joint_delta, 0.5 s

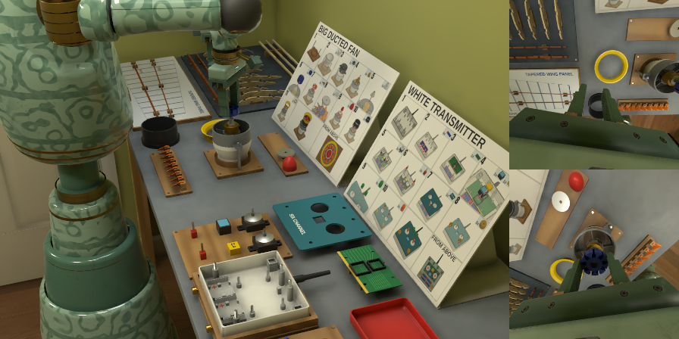R joints 95 20 -114 107 -119 80 -73, 380 -63 152, 0 -1 -100, -67 -75 0, 45. L joints 91 40 -102 115 111 -94 91, 392 151 195, 0 -1 -100, -24 -97 1, 28. Torso joints 446. Base. Camera 1 -1579 859, 24 84 -49, 95 -29 -3

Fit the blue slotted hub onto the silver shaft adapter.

R492500496494495493500494 B500500500
